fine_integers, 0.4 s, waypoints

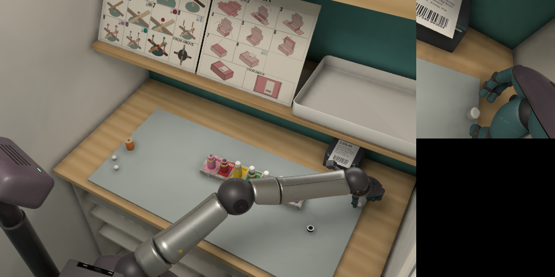R 554 -576 50, -1 0 -100, 84 -54 0, 41, tips 15 19 125, 24 75 125, 6 75 125, -10 40 66, -22 39 60. Base. Camera -416 -421 1277, 65 24 -72, 31 -95 -4
55402,-57578,4963,-27576,-15047,93,4131,1515,1878,12453,2420,7515,12547,648,7503,12527,-996,4040,6594,-2161,3933,5961,0,0,0

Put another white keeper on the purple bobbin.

55414,-57464,3267,-27561,-15037,-33,1680,1515,3178,12452,2420,6315,12547,648,6303,12527,-998,4045,6579,-2106,3904,5963,7,20,-1
